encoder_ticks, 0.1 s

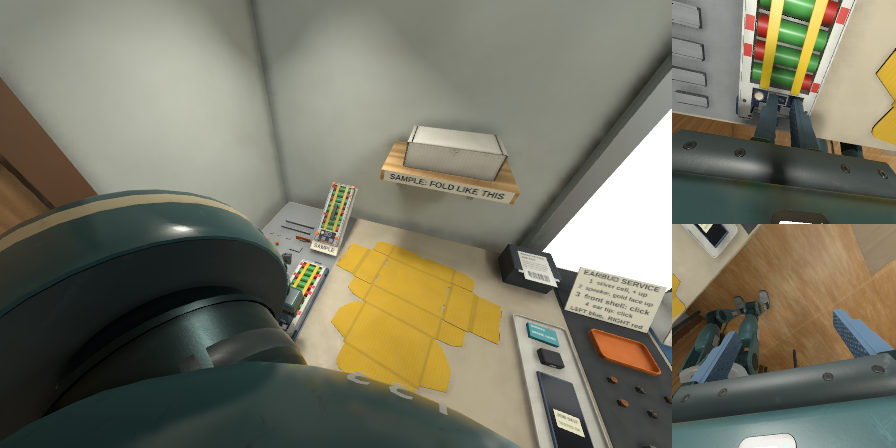R joints 30 107 -6 123 -64 102 -150, 284 -395 400, 0 0 -100, 0 -100 0, 110. L joints -45 33 20 135 -143 92 36, 181 359 45, 0 0 -100, 43 -90 0, 16. Torso joints 478. Base. Head 47 41. Camera 87 62 611, 51 55 -66, 73 -68 0
2392,3262,1979,3446,1323,3212,346,110,1538,2423,2273,3585,422,3100,2459,16,478,0,0,2048,2582,2518

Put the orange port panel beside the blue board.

2390,3261,1981,3446,1323,3212,347,110,1566,2487,2298,3559,489,3109,2382,13,478,0,0,2048,2581,2517
